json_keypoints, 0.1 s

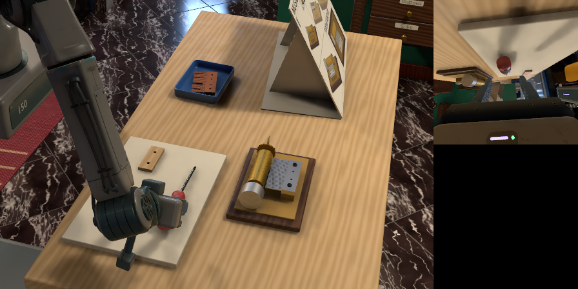R 505 -180 73, 0 82 -57, -100 1 1, 60. Base. Camera 824 -1094 898, -20 79 -58, 96 27 4
{"arm": {"points": [505.0, -278.7, 141.1, 545.5, -180.6, 72.2, 465.0, -179.8, 73.0]}, "base": [0.0, 0.0, 0.000]}

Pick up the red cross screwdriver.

{"arm": {"points": [505.3, -275.4, 137.8, 545.7, -177.4, 68.6, 465.2, -176.6, 69.6]}, "base": [0.0, 0.0, -0.001]}
